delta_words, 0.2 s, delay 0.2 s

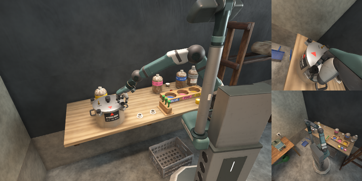R -117 572 913, 0 100 0, -97 0 25, 15, tips 15 26 124, 15 66 125, 6 45 63. Base. Camera 762, -2 46 89, 100 4 0

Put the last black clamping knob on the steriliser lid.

R left 1 down 10 tipaway 0 close 15t501513497i502488497m500500500 B500500500
